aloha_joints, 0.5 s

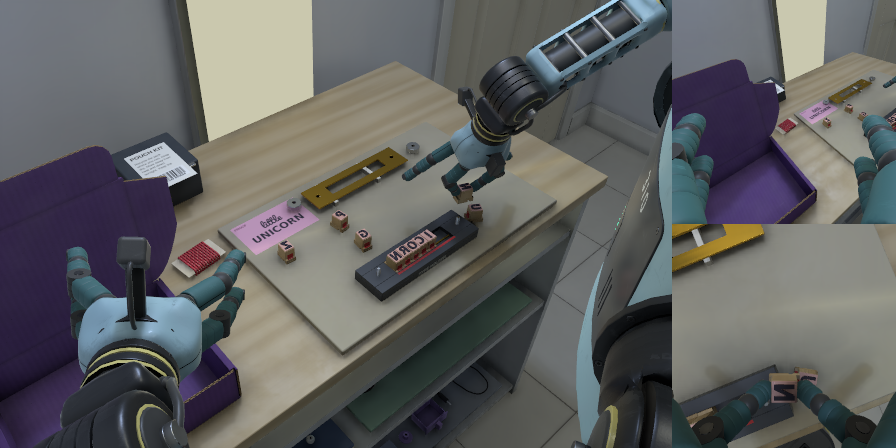R joints 64 94 -97 138 -137 70 12, 336 -376 92, 26 -25 -93, -70 -71 0, 112, tips 19 -89 118, 19 89 118, -19 16 130, -19 -16 131. L joints -1 49 8 131 -91 55 -124, 466 164 319, 54 -77 -34, -83 -54 -12, 112, tips 19 66 131, 19 -66 131, -19 -66 131, -19 66 131. Torso joints 705. Base. Camera 172 415 720, 32 -65 -68, -89 -45 1
[-0.012, 0.858, 0.133, 2.281, -1.589, 0.961, -2.171, 1.00, 0.019, 0.066, 0.131, 0.019, -0.066, 0.131, -0.019, -0.066, 0.131, -0.019, 0.066, 0.131, 1.112, 1.639, -1.688, 2.407, -2.394, 1.220, 0.210, 1.00, 0.019, -0.089, 0.118, 0.019, 0.089, 0.118, -0.019, 0.016, 0.130, -0.019, -0.016, 0.131, 0.705, 0.000, 0.000, 0.000]

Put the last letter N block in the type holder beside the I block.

[-0.016, 0.857, 0.135, 2.282, -1.588, 0.961, -2.173, 1.00, 0.019, 0.066, 0.131, 0.019, -0.066, 0.131, -0.019, -0.066, 0.131, -0.019, 0.066, 0.131, 1.167, 1.238, -1.634, 2.240, -2.097, 1.653, 1.189, 1.00, 0.019, -0.088, 0.118, 0.019, 0.088, 0.118, -0.019, 0.003, 0.126, -0.019, -0.004, 0.126, 0.706, 0.000, 0.000, 0.000]
